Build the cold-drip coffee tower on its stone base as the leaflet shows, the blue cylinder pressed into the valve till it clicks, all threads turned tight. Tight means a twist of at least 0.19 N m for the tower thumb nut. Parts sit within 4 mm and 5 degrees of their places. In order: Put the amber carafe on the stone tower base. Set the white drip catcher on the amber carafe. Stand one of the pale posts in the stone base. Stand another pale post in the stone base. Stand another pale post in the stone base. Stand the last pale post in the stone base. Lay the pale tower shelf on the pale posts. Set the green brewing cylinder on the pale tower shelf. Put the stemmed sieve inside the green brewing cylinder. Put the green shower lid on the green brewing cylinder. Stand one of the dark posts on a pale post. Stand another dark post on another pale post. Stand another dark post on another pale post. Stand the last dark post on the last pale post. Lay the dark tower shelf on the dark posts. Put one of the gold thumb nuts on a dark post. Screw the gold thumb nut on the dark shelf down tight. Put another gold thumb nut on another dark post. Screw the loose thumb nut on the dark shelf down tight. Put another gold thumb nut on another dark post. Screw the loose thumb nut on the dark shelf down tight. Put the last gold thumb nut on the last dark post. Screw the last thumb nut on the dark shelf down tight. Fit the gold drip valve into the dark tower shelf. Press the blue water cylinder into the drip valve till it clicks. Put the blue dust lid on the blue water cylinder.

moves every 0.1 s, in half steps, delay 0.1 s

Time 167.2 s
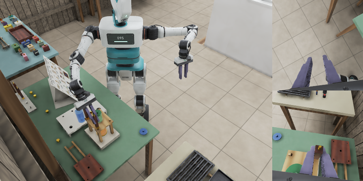C546 R435778454540581457427500431017e393731557 L584778554507598484408500462032e607727633

hold
hold
hold
R500500502
R500502502
R500510500500498500500
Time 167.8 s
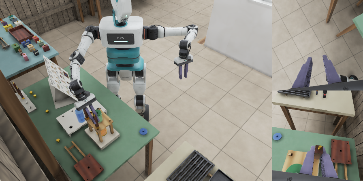C546 R435779454540581457427499431017e393731557 L584778554507598484408500462032e607727633

R500516500
hold
R500504500
hold
hold
R500510500
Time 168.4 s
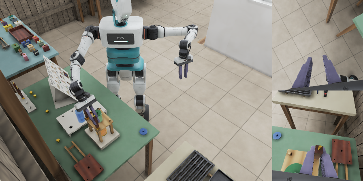C546 R435781454541581457428500431017e394733557 L584778554507598484408500462032e607727633

R500518500
R500514500
R500504500500500500515
hold
hold
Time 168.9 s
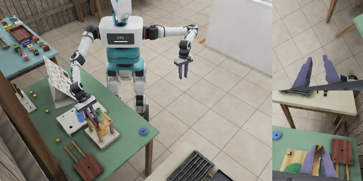C546 R435783454541581457428500431017e394734557 L584778554507598484408500462032e607726633

hold
hold
hold
R500494500
R500472500
R500444500
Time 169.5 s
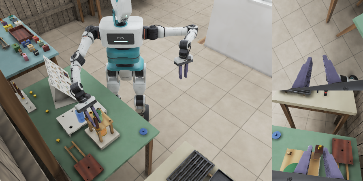C546 R435783454541581457428500431032e394734557 L584778554507598484408500462032e607727633

R500420500
R498408502
R496402502502502500500e516434497
R487406507502504500500
R458442525506510500500
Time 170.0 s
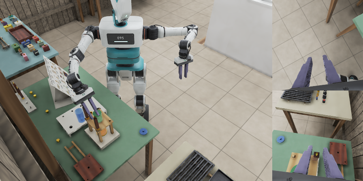C546 R434762455540581457427500431032e395722556 L584778554507598484408500462032e607726633

R429484541510516499500
R408504551510520499500
R397508558512524501500e394514546
R391506564512526501500
R389506566512526501500
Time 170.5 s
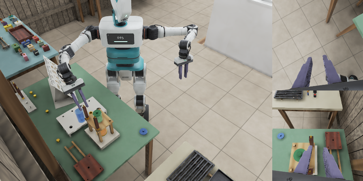C546 R415755466533584457417504444032e374722564 L584778554507598484408500462032e607727633

R387506565512526501500
R387506565512526501500
R389506566512526501503
R389506566512526501500
R389506566510526501500e447496564
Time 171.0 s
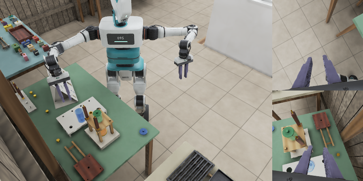C546 R384756483521588459406508467032e353724579 L584778554507598484408500462032e607727633

R389506566508528503500
R389506564508528503504
R389506564508528503500
R389508564508528503500
R389512564506528502500
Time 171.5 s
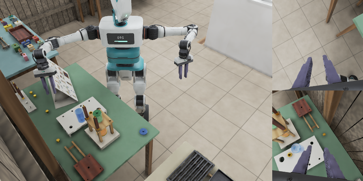C546 R353758501509592461400507494036e340724597 L584778554507598484408500462032e607726633

R391518564506528502500
R391522564506528502500
R391526564504528502500
R391532562504530504500
R393536562502530504500
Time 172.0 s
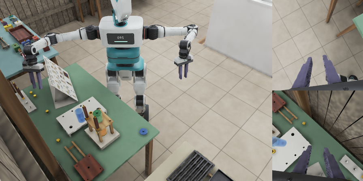C546 R323763518498593464402506521036e334725613 L584778554507598484408500462032e607726633

R397540560502528504500
R397544560502528504500
R397546560500528504500
R395546560500528504500
R397544560500528504500
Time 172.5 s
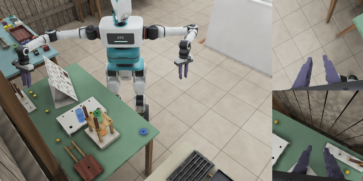C546 R291776537484593468413502549036e332725627 L584778554507598484408500462032e607726633

R397544560498530506500
R395546560498530506500
R403552557498526506500
R420568546498522506500
R443572534498516506500
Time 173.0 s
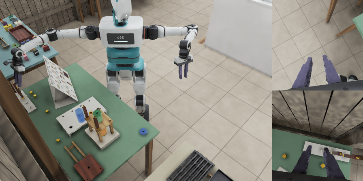C546 R266788552474592472427501568036e331725629 L584778554507598484408500462032e607726633

R471562516498508504500
R492542503500504502500
R500520500
hold
hold
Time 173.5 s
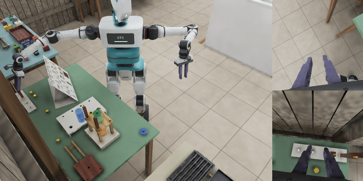C546 R258801556470591473433500574036e332728626 L584778554507598484408500462032e607726633

hold
B500500505
B500500515
B500500526
R502500496 L502500502 B500500537
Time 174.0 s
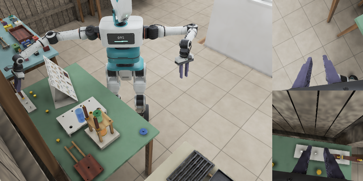C546 R261801550470591472431500572036e332728624 L587778557508598484409500459032e607726636

B500500547
R502500496 B500500556
R500500498500500500500 B500500563
L502500500 B500500568
R502500500 B500500573
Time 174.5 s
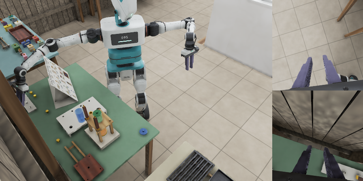C546 R288802504478591466416500554036e341728591 L603778587511598486421500439032e605726669

L500500502 B500500576
R500500500 B500500578
B500500577
B500500575
B500500571
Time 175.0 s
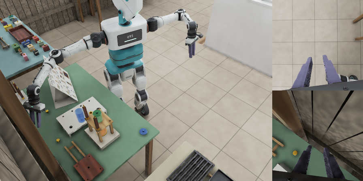C546 R336802457489592461404500527036e361728556 L614778628514598490442500419032e591726708

B500500566
B500500559
B500500551
R498500500 L500500498 B500500541
B500500531
